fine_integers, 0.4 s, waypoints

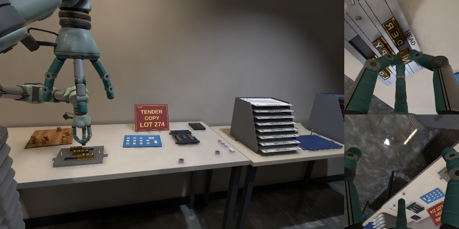R 420 -166 411, 0 0 -100, 0 100 0, 142, tips 0 -82 147, 71 41 147, -71 41 147. L 423 355 79, 2 9 -100, 17 98 9, 11, tips 0 23 149, 6 -6 146, -6 -6 145. Base. Camera 415 -653 519, 42 86 -29, 90 -43 6
42047,-16577,41102,4,-31394,5,14210,0,-8181,14668,7068,4080,14675,-7069,4079,14675,42272,35457,7921,2631,31186,1478,1053,0,2266,14892,609,-607,14558,-601,-607,14541,0,0,0

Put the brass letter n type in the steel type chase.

42033,-16597,41105,10,-31391,-8,14210,0,-8180,14669,7068,4080,14675,-7068,4079,14675,42244,35548,4712,2626,31193,1489,0,0,-336,13622,-505,1163,13456,501,1165,13443,-3,13,-8
